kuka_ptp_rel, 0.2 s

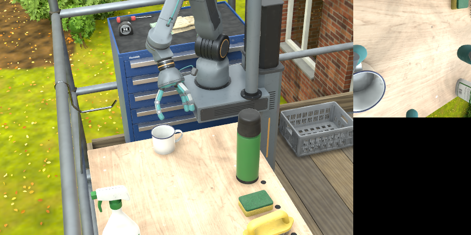R joints -45 14 117 -118 -45 140, 306 421 187, -11 57 -82, 53 73 43, 117, tips 0 -67 147, 58 33 147, -57 33 147. Torso joints 514. Camera 588 1785 1120, -16 -81 -57, -97 23 -6

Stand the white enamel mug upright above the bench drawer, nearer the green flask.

PTP_REL {A1 -0.23, A2 -0.32, A3 2.03, A4 -10.10, A5 6.41, A6 -0.16}
GRIP(117.5)
